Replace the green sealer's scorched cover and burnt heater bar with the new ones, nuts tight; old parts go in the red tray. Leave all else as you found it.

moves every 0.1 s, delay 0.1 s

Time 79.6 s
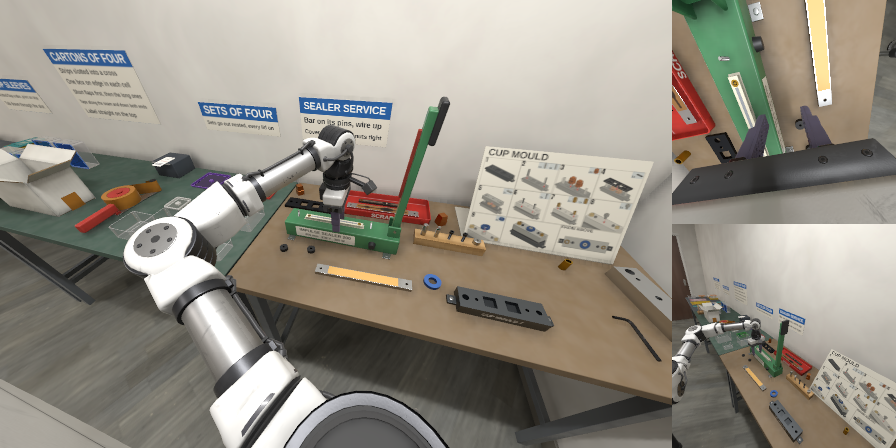C540 R502606372500600501477501403046e442565306

R519524454e488508488
R515528463499498499500
R511527473
R507521484
R504514492
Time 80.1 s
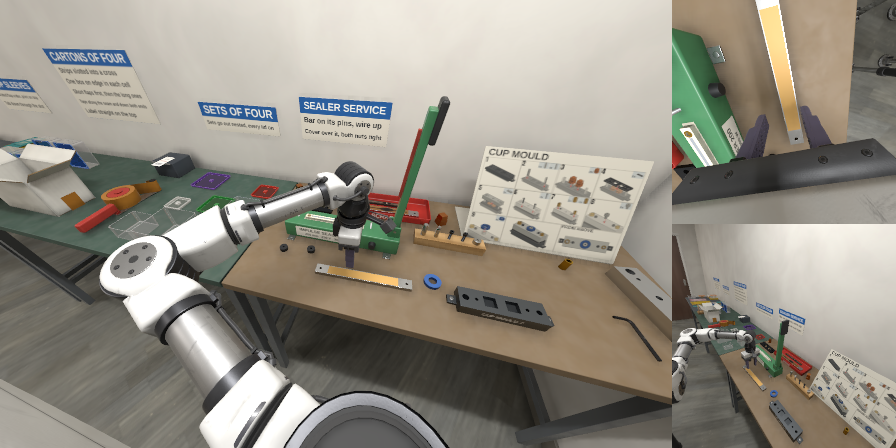C540 R511619350500600500480500402046e436569300

R501507496
R500502499
hold
hold
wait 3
R499504500
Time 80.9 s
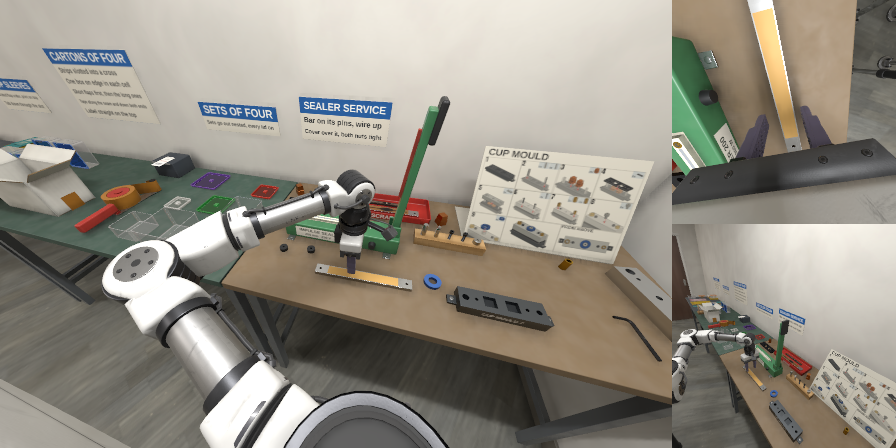C540 R511621349500600500480500402046e436571300

R499509500
R498517500500501500500
R498522501e498509499
R498523501e500508500
R499519500
